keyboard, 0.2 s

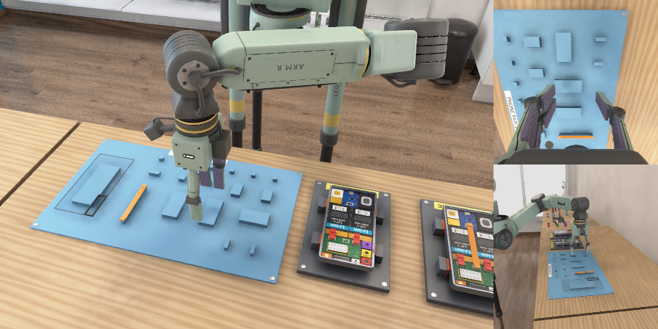R -73 503 499, 1 100 0, -26 0 -97, 69. Camera 1433, 0 66 75, 100 0 0

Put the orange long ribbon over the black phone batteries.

> a48 w13 z31
